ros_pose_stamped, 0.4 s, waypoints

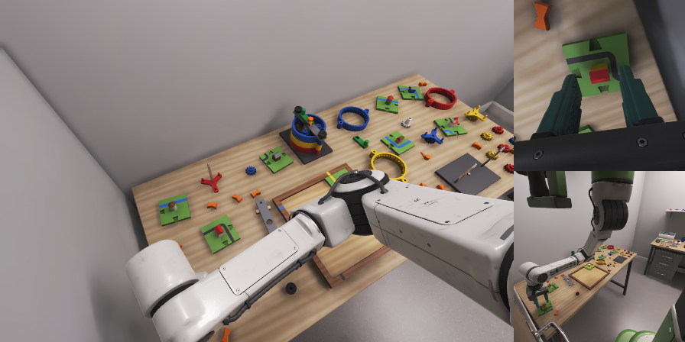R 648 189 70, 0 0 -100, 50 87 0, 42. Base. Head -41 54. Camera 498 148 658, 44 -38 -81, -65 -76 0
pose: {position: {x: 0.6482, y: 0.1894, z: 0.0702}, orientation: {x: -0.256, y: -0.967, z: -0.001, w: 0.000}}
gripper: {position: 0.0416}
base: {forward: 0.0000, left: 0.0000, turn_left: 0.000}
head: {pan: -0.709, tilt: 0.945}

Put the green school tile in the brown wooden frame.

pose: {position: {x: 0.6555, y: 0.1836, z: 0.0319}, orientation: {x: -0.262, y: -0.965, z: -0.002, w: 0.000}}
base: {forward: 0.0004, left: 0.0001, turn_left: 0.000}
